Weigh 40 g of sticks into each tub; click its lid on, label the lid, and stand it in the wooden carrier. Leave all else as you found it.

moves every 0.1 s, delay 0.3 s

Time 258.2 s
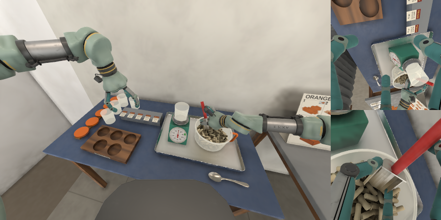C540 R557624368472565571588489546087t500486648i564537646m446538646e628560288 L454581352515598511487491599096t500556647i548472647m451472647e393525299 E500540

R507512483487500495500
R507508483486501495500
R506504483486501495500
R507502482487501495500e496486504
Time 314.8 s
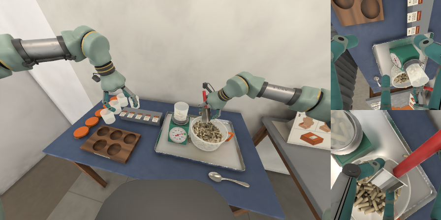C540 R551605371469585543593516534088t500489647i567541645m446541645e620552296 L453580351515598510487491599096t500556647i548472647m451472647e392524298 E500540

R502532488505493498500
R507544482
R508546481
R507539482
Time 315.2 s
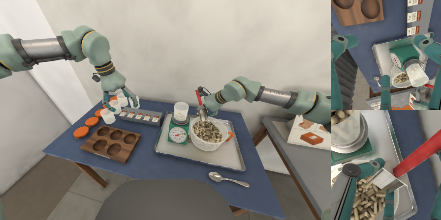C540 R548608372465581548583503556088t500489647i567541645m446541645e620554296 L453580351515598510487491599096t500556647i548472647m451472647e392524298 E500540

R506531483e505515493
R506525484e505511493
R506524484
R506521484
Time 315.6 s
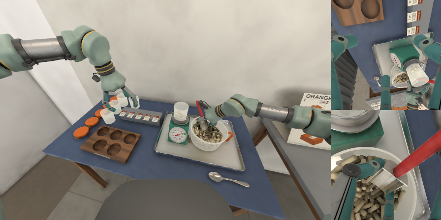C540 R550622367465580548583502556088t500489647i567541645m446541645e623562293 L453580351515598510487491599096t500556647i548472647m451472647e392524298 E500540

R506515484501500501500
R506507484499500500500
R506502483496501499500
R506498484492501497500
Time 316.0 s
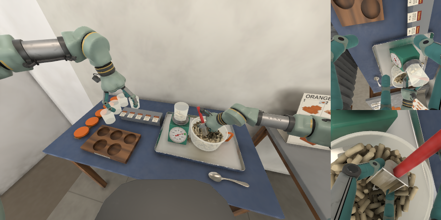C540 R553630362465580549582501557088t500490647i567541645m447542645e626566290 L453580352515598511487491599096t500556647i548472647m451472647e392525298 E500540

R506496484488501496500
R505493486486501495500
R504491488484501494500
R502488493482501493500
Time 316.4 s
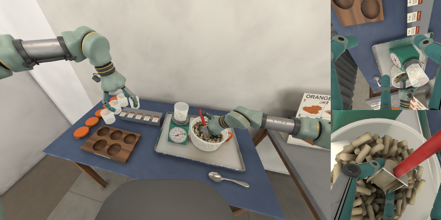C540 R555630357467582546583502556088t500489647i567541644m447542645e628566287 L453580352515598510487491599096t500556647i548472647m451472647e392525298 E500540

R500485498481500493500
R497482503479500492500
R496481507477500491500
R494482512474500489500
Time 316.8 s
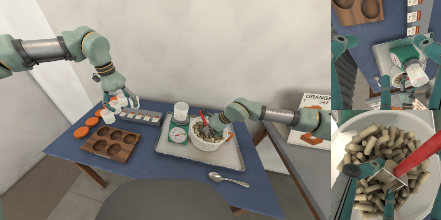C540 R556628354473591530583507555088t500489647i567541645m446542645e626561290 L453580351515598510487491599096t500556647i548472647m451472647e392524298 E500540

R493484515471500488500
R491486518471500488500
R491488518472501489500
R493487517476504490500
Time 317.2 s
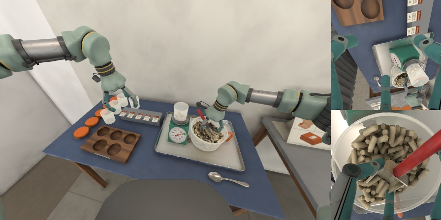C540 R555623356483598504584512553088t500489647i567541645m446541645e615553301 L453580352515598511487491599096t500556647i548472647m451472647e392524298 E500540

R501481510482518494500
R510474503488533497500
R518471497492545499500
R521473495494549500500
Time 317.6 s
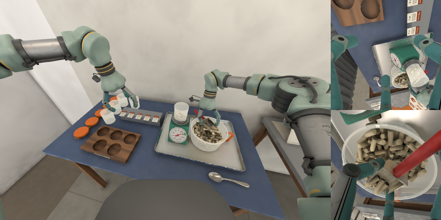C540 R553619361495596472587518546088t500489647i567541645m446542645e592548315 L453580351515598510487491599096t500556647i548472647m451472647e392524298 E500540

R521478496496550500500
R520484497498550500500
R520490497499550500500
R519493496500550501500
